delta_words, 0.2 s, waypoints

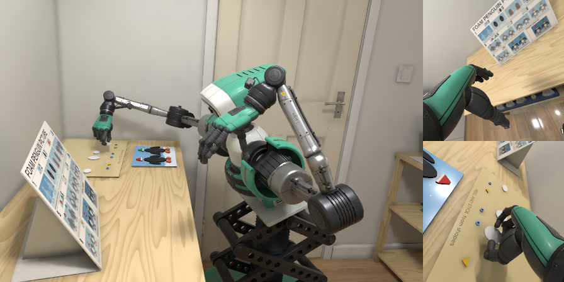R -445 520 1526, 1 100 0, -3 0 -100, 17, tips 17 25 106, 17 70 107, 7 45 62, -10 43 56, -22 42 51. L 53 290 825, -1 100 0, 95 1 31, 96, tips 15 12 123, 21 -106 124, 4 -106 125, -13 -107 122, -28 -104 102. Base. Camera 561, 2 29 96, 100 -7 0

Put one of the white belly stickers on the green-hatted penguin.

R left 1 down 2 away 2 tipaway 0 close 15t500503499i500497499m500500500r500500500l500500500 L left 2 up 1 away 2 tipaway 0 B500499500
